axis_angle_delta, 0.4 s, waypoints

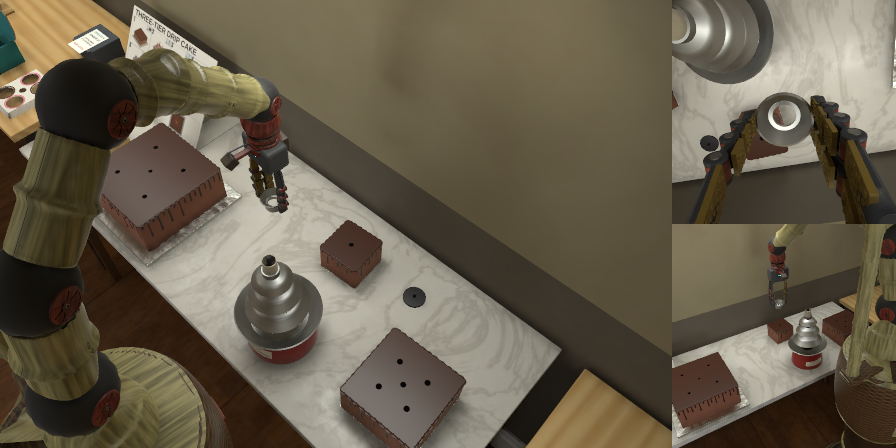R 538 246 359, 1 1 -100, 0 100 1, 54. Base. Camera 145 -493 1356, 36 48 -80, 78 -62 -2

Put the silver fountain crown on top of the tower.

position: -6.1 -7.6 2.9; rotation: -0.69 0.72 -0.02 0.6; gripper: 4.5
base: 0.0 0.0 0.0
